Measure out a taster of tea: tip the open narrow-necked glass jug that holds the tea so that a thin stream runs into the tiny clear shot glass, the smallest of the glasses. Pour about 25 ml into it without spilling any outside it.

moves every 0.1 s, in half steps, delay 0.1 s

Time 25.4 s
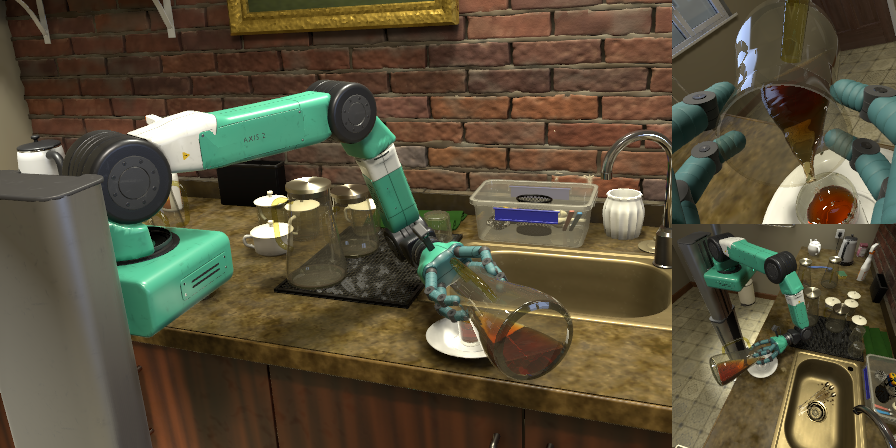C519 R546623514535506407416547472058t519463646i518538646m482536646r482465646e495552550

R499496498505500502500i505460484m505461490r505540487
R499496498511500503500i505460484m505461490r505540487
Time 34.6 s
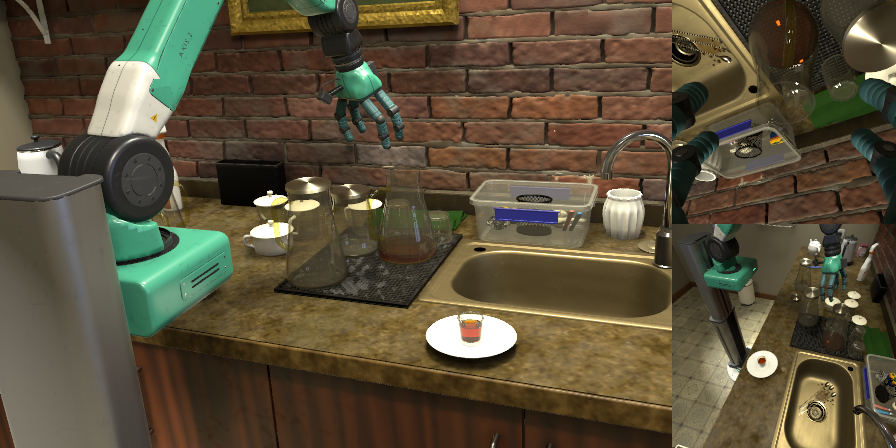C519 R511576605524595519437500578095t519445647i518555647m482555647r482445647e456482539

hold
hold
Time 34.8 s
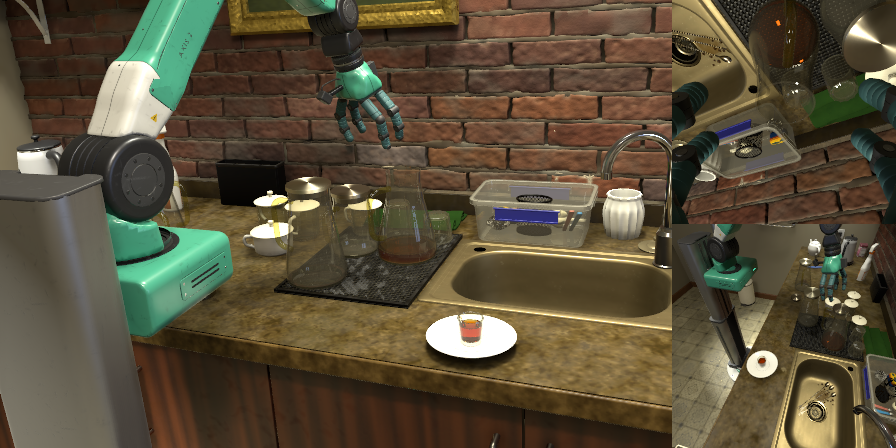C519 R511576605524595519437500578095t519445647i518555647m482555647r482445647e456482539

done
